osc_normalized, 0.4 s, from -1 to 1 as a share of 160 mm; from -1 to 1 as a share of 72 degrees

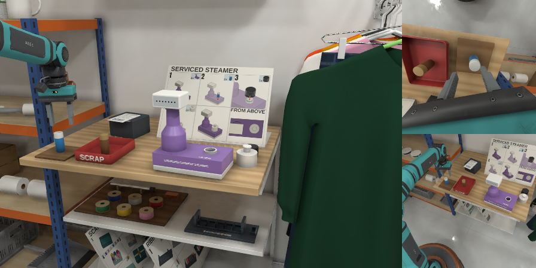R 595 414 115, 1 -1 -100, -71 71 -1, 52. Camera 30 -729 443, 71 64 -30, 67 -74 -1

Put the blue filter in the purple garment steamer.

[-0.038, 0.037, -0.023, 0.001, 0.001, 0.000, 0.05]
